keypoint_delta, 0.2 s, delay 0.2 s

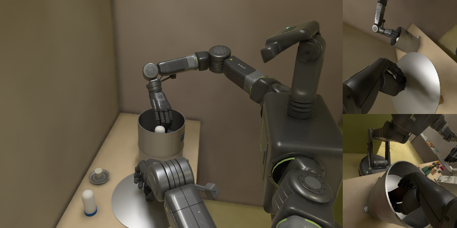R -7 648 955, 0 100 0, 48 0 -88, 51, tips 15 14 124, 21 79 125, 4 80 125, -12 79 121, -27 82 109. L -33 547 474, -33 94 9, -2 8 -100, 18, tips 14 -32 124, 21 -64 125, 4 -66 125, -12 -60 122, -28 -63 110. Base. Camera 854, 2 54 84, 100 -4 0

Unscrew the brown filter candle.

R501500498564500506436499492t500500500i500500500m500501500r500500500l499499500 L500499500500499515500502485t502489497i500509497m500503499r500500500l500500500 B500500500
